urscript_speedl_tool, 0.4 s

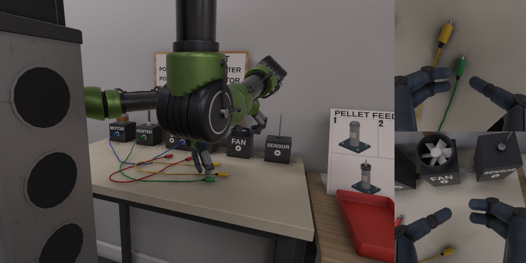R 174 184 817, 21 85 48, 93 -1 -37, 24, tips 0 -21 130, 12 20 130, -12 20 130. L 32 286 679, 20 98 5, 26 0 -97, 25, tips 0 22 130, 12 -21 130, -12 -21 130. Base. Camera 312, 0 22 97, 100 -2 0

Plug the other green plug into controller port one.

speedl(in_tool([0.000, 0.001, 0.000, 0.00, 0.00, 0.00]), a=5) # right
rq_move(206) # right
set_thumb([0.000, 0.000, 0.000]) # right
set_index([0.000, 0.000, 0.000]) # right
set_middle([0.000, 0.000, 0.000]) # right
speedl(in_tool([0.000, 0.003, 0.062, 0.01, -0.11, 0.01]), a=5) # left
rq_move(204) # left
set_thumb([0.000, 0.000, 0.000]) # left
set_index([0.000, 0.000, 0.000]) # left
set_middle([0.000, 0.000, 0.000]) # left
set_base([0.000, 0.000, 0.000])
